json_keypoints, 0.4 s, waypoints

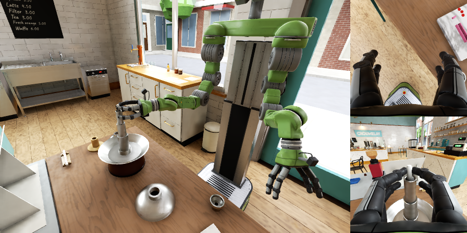R 717 -277 325, 91 -41 -1, -41 -91 0, 6, tips 18 -9 146, 18 13 146, -18 31 147, -18 -26 146. L 491 415 168, 35 35 -87, 71 -71 0, 126, tips 18 74 147, 18 -74 147, -18 -74 147, -18 74 147. Base. Camera 1035 365 642, -65 -60 -46, -68 73 1
{"right": {"points": [607.2, -228.6, 326.2, 722.1, -265.6, 325.3, 711.7, -289.0, 325.3], "thumb": [18.4, -8.7, 145.9], "index": [18.4, 13.0, 146.1], "middle": [-18.4, 31.3, 146.8], "ring": [-18.4, -26.4, 146.3]}, "left": {"points": [448.8, 372.7, 272.2, 542.9, 363.4, 168.2, 439.6, 466.7, 168.3], "thumb": [18.4, 73.9, 146.6], "index": [18.4, -74.0, 146.6], "middle": [-18.4, -74.1, 146.6], "ring": [-18.4, 74.0, 146.6]}, "base": [0.0, 0.0, 0.000]}

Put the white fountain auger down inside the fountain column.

{"right": {"points": [607.4, -228.5, 321.4, 721.1, -268.1, 320.3, 713.0, -286.4, 320.3], "thumb": [18.4, 4.3, 139.1], "index": [18.4, -8.5, 135.6], "middle": [-18.4, 31.7, 146.9], "ring": [-18.4, -29.1, 146.3]}, "left": {"points": [448.7, 372.9, 272.2, 542.8, 363.6, 168.2, 439.5, 466.9, 168.2], "thumb": [18.4, 74.0, 146.6], "ring": [-18.4, 74.1, 146.5]}, "base": [0.1, -0.1, 0.000]}
